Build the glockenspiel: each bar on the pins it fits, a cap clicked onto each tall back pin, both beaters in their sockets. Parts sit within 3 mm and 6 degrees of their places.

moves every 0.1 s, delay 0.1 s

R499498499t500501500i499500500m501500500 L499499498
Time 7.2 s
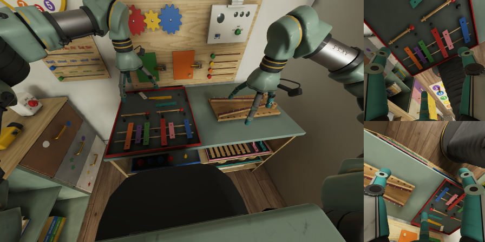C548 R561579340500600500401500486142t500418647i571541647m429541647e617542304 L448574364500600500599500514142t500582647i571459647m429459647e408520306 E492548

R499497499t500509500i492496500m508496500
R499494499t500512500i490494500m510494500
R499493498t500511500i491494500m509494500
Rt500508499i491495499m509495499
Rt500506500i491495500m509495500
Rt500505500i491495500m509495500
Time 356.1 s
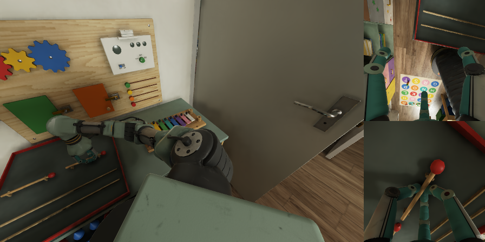C541 R380642337500600500555500416003t500483645i505503645m494503645e449595342 L356576238500600500526500597142t500582647i571459647m429459647e394521179 E425541

R502468500e495486504
R507449504
R515442509500501500500
R529447519500502500500
R543460529500503500500
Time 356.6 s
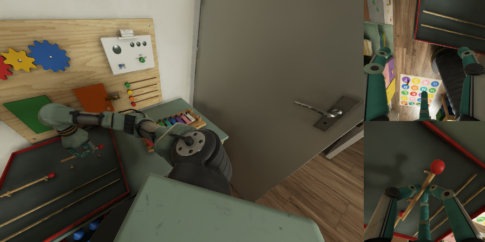C541 R383625339500600500554500416003t500483645i505503645m494503645e451585349 L357575238500600500526500597142t500582647i571459647m429459647e395521179 E425541

R554475537500503500500
R558483540500503500500
R559487541500503499500
R559488541500503499500e554491528
R559488541500503499500
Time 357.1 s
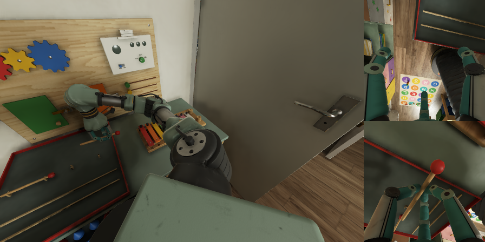C541 R406617356500600501550501413003t500483645i505503645m494503645e473578365 L356575238500600500526500597142t500582647i571459647m429459647e394521178 E425541

R559488541500503498500
R557488540502503494500
R554489538505503490500
R551489535508503484500
R549490534510503481500e516466508
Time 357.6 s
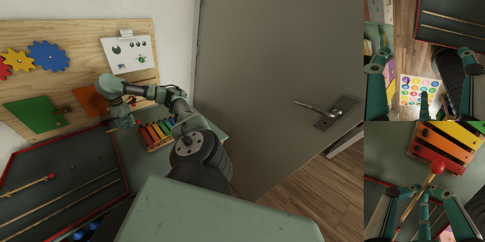C541 R428614372509600505546500411003t500483645i505503645m494503645e492571372 L356576238500600500526500597142t500582647i571459647m429459647e394522178 E425541

R548490534511503478500e509464506
R548490535511503478500e507463505
R548490534511503477500e505469503
R549491534511502477500e504472501 Le499501504
R549491534511502477500e502475500 Le499501504
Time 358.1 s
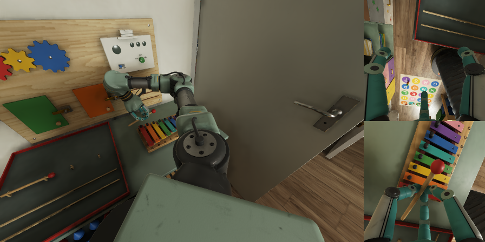C541 R449610387539590518543500410003t500483645i505503645m494503645e497557374 L356576238500600500526500597142t500582647i571459647m429459647e394522178 E425541

R549491534511502477500e501477499
R549491534511503477500e499478499
R549491534510503476500e496482499
R549491534510503476500e496482498
R549491534510503476500e494486498
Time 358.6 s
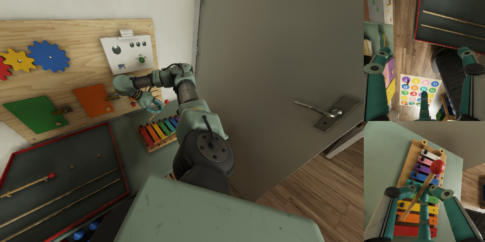C541 R469607402566569528539500408003t500483645i505503645m494503645e498548374 L356576238500600500526500597142t500582647i571459647m429459647e394522178 E425541

R549492534510502476500
R549491534510502476500
R550491534509502476500
R550491534509502477500
R550492534509503477500
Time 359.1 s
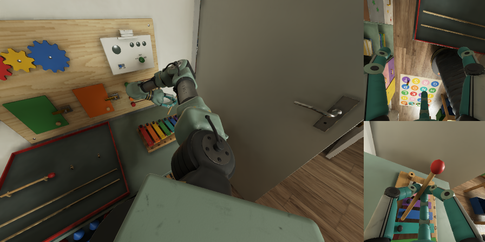C541 R490603417586539533536499407003t500483645i505503645m494503645e498547374 L356576238500600500526500597142t500582647i571459647m429459647e394522178 E425541

R549492534509503476500
R548492533509502476500
R546494531508502477500
R538503525506501482500
R528512518505501487500
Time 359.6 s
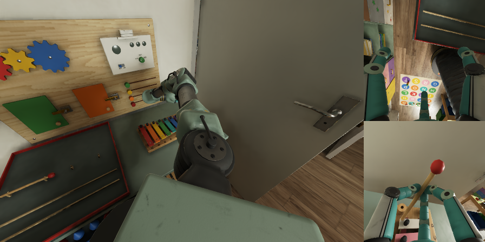C541 R509600431595506532532499405003t500483645i505503645m494503645e499557375 L356576238500600500526500597142t500582647i571459647m429459647e394522178 E425541

R517516509
R508514503
R503509499
hold
R501501498
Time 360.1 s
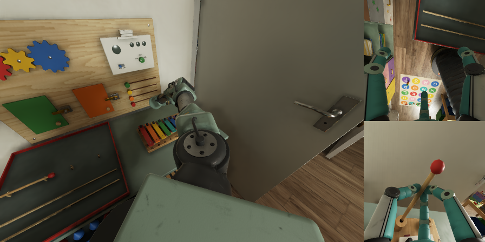C541 R513606434595499531531500405003t500483645i505503645m494503645e497565374 L356576238500600500526500597142t500582647i571459647m429459647e394522178 E425541

hold
hold
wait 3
R500497497
R500497496
hold
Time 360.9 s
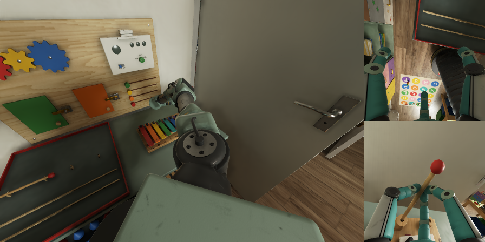C541 R513606434595500532532500405003t500483645i505503645m494503645e497565374 L356576238500600500526500597142t500582647i571459647m429459647e394522178 E425541

hold
hold
hold
R502500497
R503502497500500499500
R504504497
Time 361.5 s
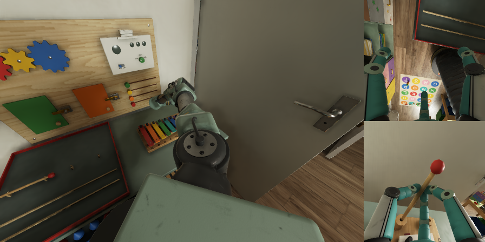C541 R513607433595500532532500405003t500483645i505503645m494503645e497565374 L356576238500600500526500597142t500582647i571459647m429459647e394522178 E425541

R503505497
R502505498500500499500
R501505498
R501505498
R501506498i482490487
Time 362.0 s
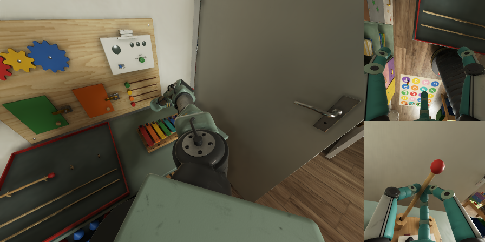C541 R513609433595498532532499405000t500489643i505500644m495500644e496567374 L356576238500600500526500597142t500582647i571459647m429459647e394522178 E425541

R500506498t500508496
R501506498t500495504i500503502m500503502
R500504498t500498504i498502502m502502502
R501502498i498502502
Rt500503501
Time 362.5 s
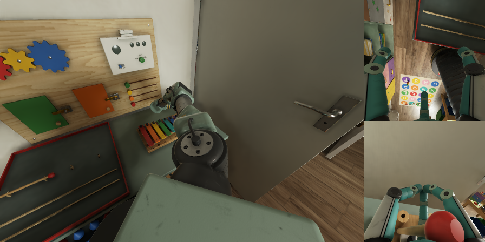C541 R513612433595498532532499405003t500486647i506502647m493502647e495569373 L356576238500600500526500597142t500582647i571459647m429459647e394522178 E425541

Rt500505500
Rt500506500
R499498498t500506500
R497498497t500506500
R495498496t500505497i492496496m508496496
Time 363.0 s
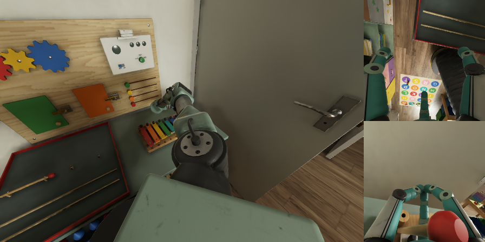C541 R513613433595498532532499405000t500492648i506504648m493504648e494569373 L356576238500600500526500597142t500582647i571459647m429459647e394522178 E425541

R494498495t500504497i493496496m507496496
R493497496i494496497m506496497
R494497496t500505498i493496496m507496496
R496497497
R498498497
